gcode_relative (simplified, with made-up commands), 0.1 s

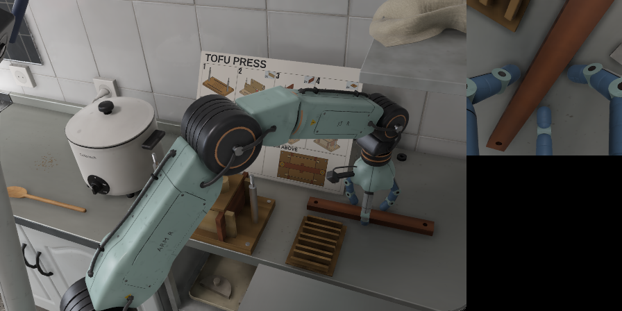R 534 -202 22, 1 1 -100, 95 32 1, 57, tips 0 -37 147, 32 18 146, -32 18 146. Base. Camera -167 -479 774, 56 54 -63, 64 -76 -9

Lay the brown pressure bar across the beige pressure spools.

G91 G1 X-0.6 Y0.0 Z-1.9 A0.0 B0.0 C0.0 S57.2
